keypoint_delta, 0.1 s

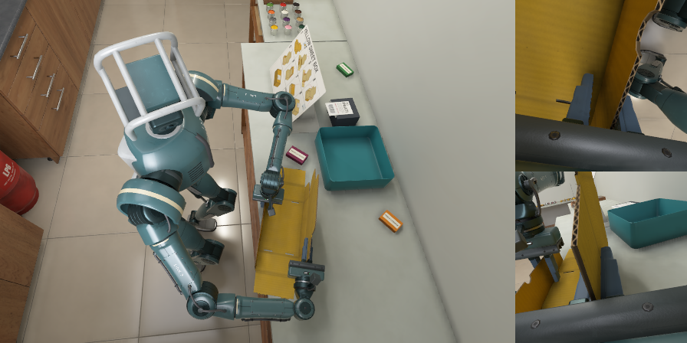R 227 999 299, 15 -1 99, 99 -5 -16, 2. L 100 1119 483, 1 100 0, -99 1 15, 20. Base. Camera 1142, 5 87 49, 100 -6 0

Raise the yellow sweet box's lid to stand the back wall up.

R499507500504502500495503502 L500488501504500500495500502 B500500500
